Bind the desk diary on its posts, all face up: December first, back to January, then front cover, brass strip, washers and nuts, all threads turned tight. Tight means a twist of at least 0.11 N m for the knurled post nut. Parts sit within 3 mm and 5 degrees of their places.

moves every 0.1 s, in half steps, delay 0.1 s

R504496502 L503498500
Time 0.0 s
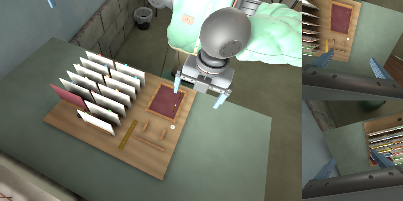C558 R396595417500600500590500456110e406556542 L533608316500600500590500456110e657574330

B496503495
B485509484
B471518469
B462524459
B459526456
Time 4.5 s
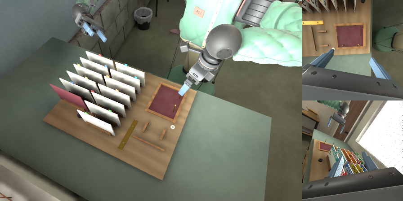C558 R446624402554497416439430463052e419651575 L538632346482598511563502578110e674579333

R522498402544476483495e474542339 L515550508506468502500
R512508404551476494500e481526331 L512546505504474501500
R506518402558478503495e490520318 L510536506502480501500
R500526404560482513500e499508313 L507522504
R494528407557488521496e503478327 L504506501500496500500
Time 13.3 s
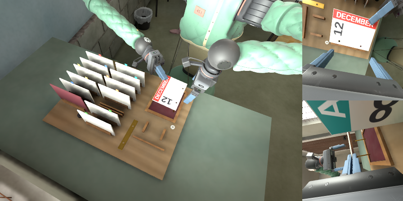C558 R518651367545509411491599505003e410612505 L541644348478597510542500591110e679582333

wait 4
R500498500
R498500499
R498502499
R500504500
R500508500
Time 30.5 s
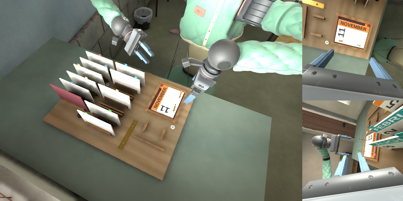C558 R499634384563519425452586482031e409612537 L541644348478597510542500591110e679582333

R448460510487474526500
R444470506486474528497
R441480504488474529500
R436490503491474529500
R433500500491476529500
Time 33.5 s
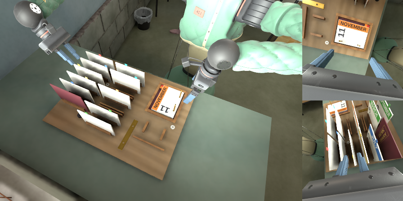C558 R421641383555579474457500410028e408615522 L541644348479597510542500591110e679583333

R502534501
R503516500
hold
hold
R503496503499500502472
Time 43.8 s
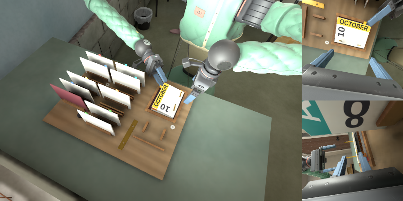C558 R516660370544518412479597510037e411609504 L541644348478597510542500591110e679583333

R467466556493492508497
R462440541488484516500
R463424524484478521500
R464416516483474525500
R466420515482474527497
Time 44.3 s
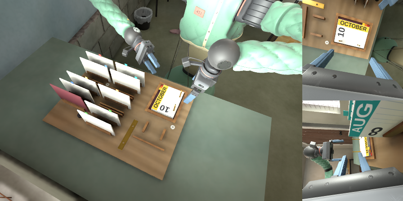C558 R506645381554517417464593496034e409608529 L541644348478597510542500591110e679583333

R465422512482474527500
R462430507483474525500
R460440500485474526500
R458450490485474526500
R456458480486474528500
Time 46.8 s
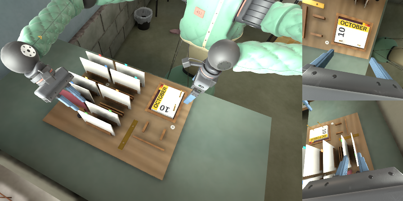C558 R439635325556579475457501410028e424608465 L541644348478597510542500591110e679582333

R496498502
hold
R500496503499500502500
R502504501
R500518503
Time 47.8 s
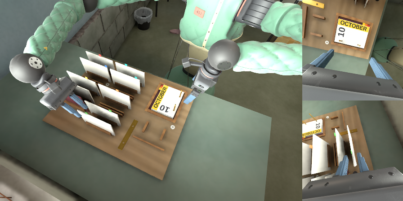C558 R438646324555580474458500409028e424613464 L541644348478597510542500591110e679583333

hold
hold
R502496504500500500472
hold
hold
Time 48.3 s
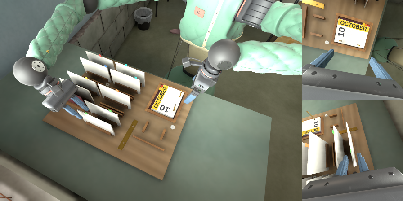C558 R438649324555580474458500409020e424615464 L541644348478597510542500591110e679583334

hold
hold
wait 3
R500478503
R500456503
R502428501501504496500
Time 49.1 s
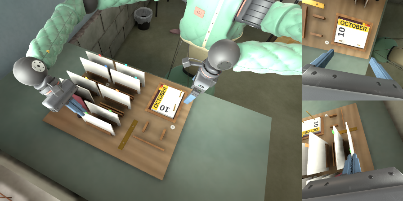C558 R438646324555580474457500410003e424613464 L541644348479597510542500591110e679583334

R503410503501506493500e516472479
R503394505502510489500e516462479
R508386509506512484500
R520392517509518478500
R533408526508522475500
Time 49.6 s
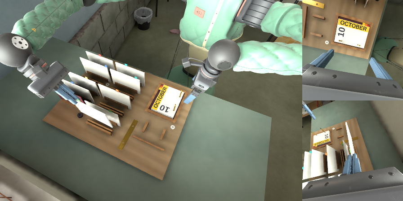C558 R439624325559576472452506413003e426604464 L541644348478597510542500591110e679583334

R541434536508524473500
R547460541509524468500
R551486545509524468500e473526548
R555502546511524470500
R557512547509522471500
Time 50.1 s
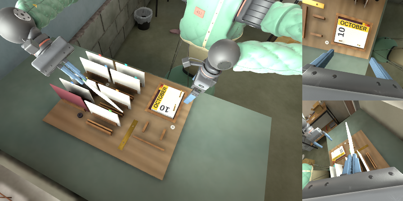C558 R451610334570561463437529428003e418604480 L541644348478597510542500591110e679583333

R558518549511524470500
R557518550509524468500
R556518549508524470500
R557518547509524471500e484528555
R557518547509522471500e486524552
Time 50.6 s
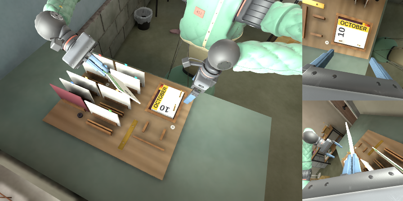C558 R465614345575546453434551445003e412612495 L541644348478597510542500591110e679583333

R557518547511524470500e488524553
R554518548511524470500e489524555
R554518548509524471500
R554516548509524471500
R555516546509522471500
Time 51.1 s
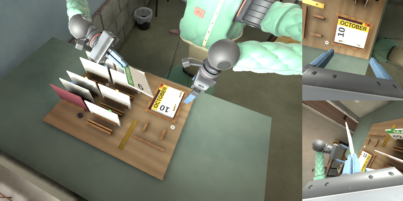C558 R480620357573531440441573465003e409616513 L541644348479597510542500591110e679583333

R555518546509522471500
R555522543509524471500
R555524540511524472500
R560532534512524471500
R560536523509524471500
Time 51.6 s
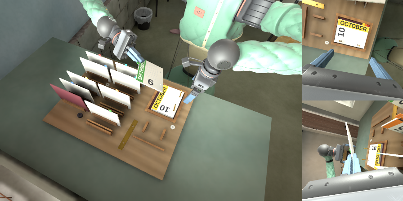C558 R496627370564517425459590486003e408613526 L541644348479597510542500591110e679583333

R562546512509522471500
R565556502511522472500
R566566489510522474500
R563568480509520478500
R548556479507516483500
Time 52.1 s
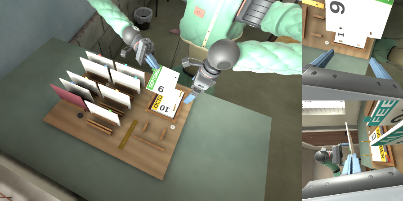C558 R510640371552510415481598500003e409607517 L541644348479597510542500591110e679583333

R532538485505510488500
R514522493
R506514500498502499500
R502506501
R500504503
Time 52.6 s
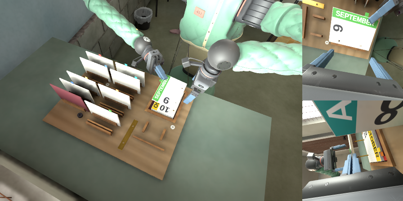C558 R518651367545509411490599505003e410613505 L541644348479597510542500591110e679583333

hold
hold
hold
R500496500
R498498499
R497502500
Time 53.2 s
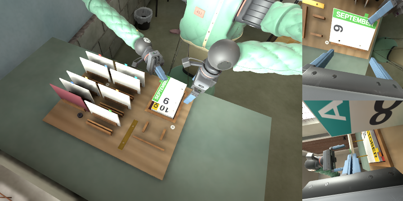C558 R518651367545509411490599505003e410613505 L541644348478597510542500591110e679583333

R499506502
R500508503
R503510503
R500512503
R500510503
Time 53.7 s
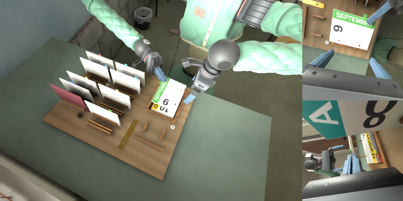C558 R517654367545508411490599504003e410617505 L541644348478597510542500591110e679583333

R500508503500500500500
R500508503
R502510501503500503500
R502512501506500505500
R502512501506500508500
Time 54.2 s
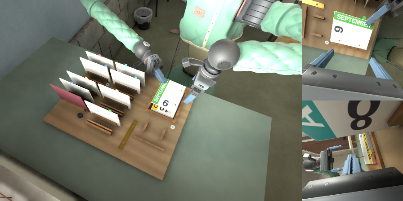C558 R517656367545507411490599503003e410620505 L541644348478597510542500591110e679583333

R502496501500500500500
hold
hold
hold
hold
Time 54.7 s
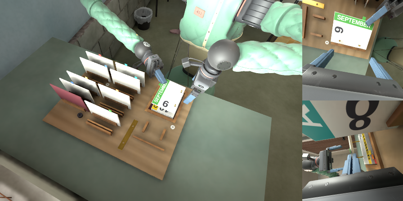C558 R517657366545508411489599504003e410619505 L541644348479597510542500591110e679583333

hold
R500492503
R500486503
R500484503
R502486501
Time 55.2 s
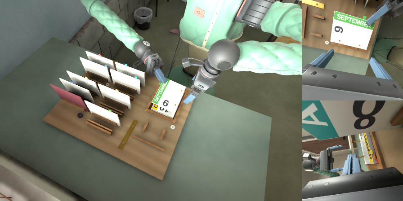C558 R517655367545508411489599503003e410619505 L541644348479597510542500591110e679583333

hold
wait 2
R500496503
hold
R500496503501500498500
hold
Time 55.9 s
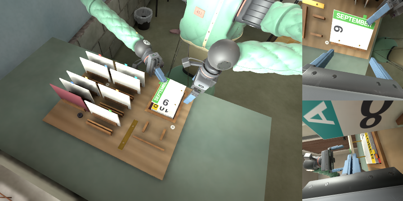C558 R517654367545508411490599504003e410617505 L541644348479597510542500591110e679583333

R500502503
R500506503
R500508503
R500508503
R502510501503500503500
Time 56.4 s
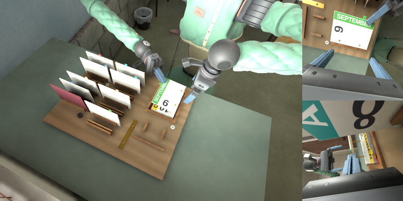C558 R517655367545507411491600504003e410619505 L541644348478597510542500591110e679583333

R502512501505500507500
R502498501500500500500
R502494501
hold
hold
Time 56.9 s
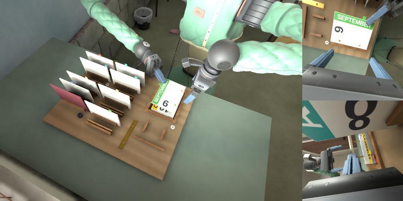C558 R517656366545507411491600504003e410621505 L541644348479597510542500591110e679583333

hold
hold
R500492503
R500488503
R500488503
R502490501
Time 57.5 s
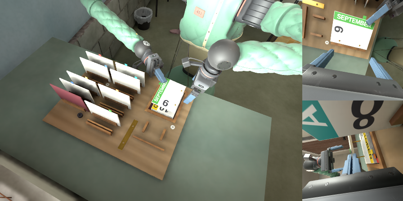C558 R517655367545508411491600504003e410619506 L541644348479597510542500591110e679583333

R502492501
hold
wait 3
R499496502
R499500502
R500506503
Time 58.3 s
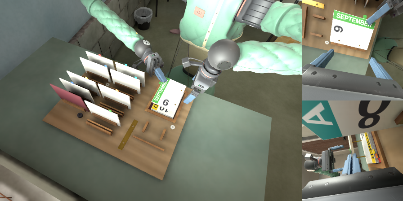C558 R517654367545507411491600504003e410619505 L541644348478597510542500591110e679583333

R500510503502500501500
R500508503
R502508501502500504500
R502510501503500505500
R502512501505500510500
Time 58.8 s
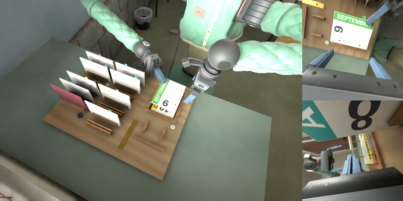C558 R517656367545507411491600503003e410621505 L541644348478597510542500591110e679583333

R502496501500500500500
hold
hold
R500494503
hold
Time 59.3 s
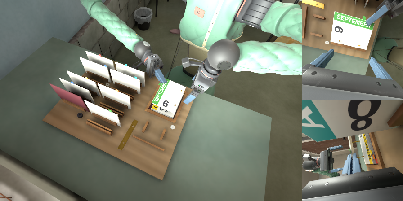C558 R517656366545508411491599504003e410621505 L541644348479597510542500591110e679583333

hold
R500492503
R500488503
R500488503
R500490503
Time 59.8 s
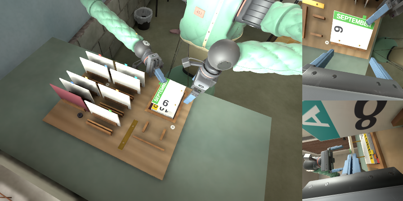C558 R517655367545508411491599504003e410620506 L541644348478597510542500591110e679583333

hold
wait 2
R502496501
R503494503
R503498503
R502504504
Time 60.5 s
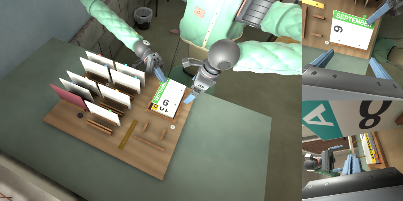C558 R517654367545508411491599504003e410619505 L541644348479597510542500591110e679583333

R500508503
R500508503
R502508501502500501500
R502508501502500504500
R502508501503500505500
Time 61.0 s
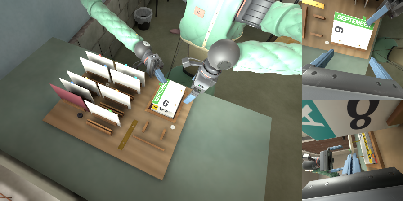C558 R517656367545508411490599504003e410621505 L541644348479597510542500591110e679583333

R502508501505500507500
R502506501503500508500
R502506501503500508500
R502506501503500508500
R502508501503500508500
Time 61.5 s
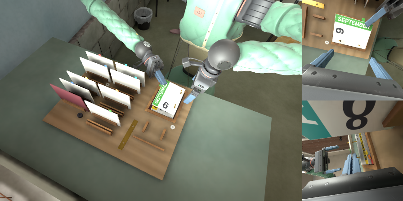C558 R518659366545515412483598508003e411613502 L541644348479597510542500591110e679583333

R502506501503500505500
hold
hold
hold
hold
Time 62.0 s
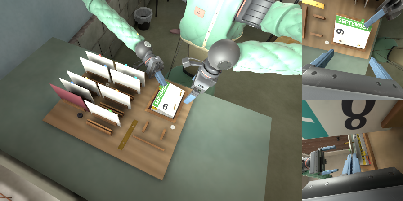C558 R518661366544518412480598510003e411610501 L541644348478597510542500591110e679583333

hold
R502498501
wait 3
R503496503500500500526
hold
hold
R500498503
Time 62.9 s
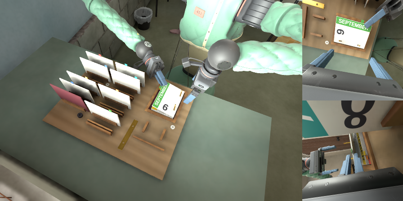C558 R518661366544518412480598510029e411610501 L541644348478597510542500591110e679583333

hold
hold
R496496510
R488494526e493506529
R477488547499498502500e491504556
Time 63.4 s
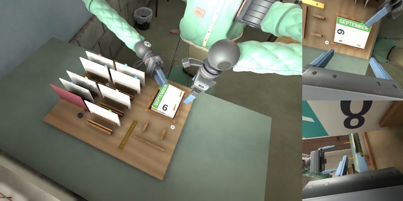C558 R517661368544518412480598510029e411610502 L541644348478597510542500591110e679583333

R471484560497498503500e489506573
R464466556493492508500e491502583
R463440539488484516500e493500584
R463426524486478522500e496510574
R467418516483474525500e496522565
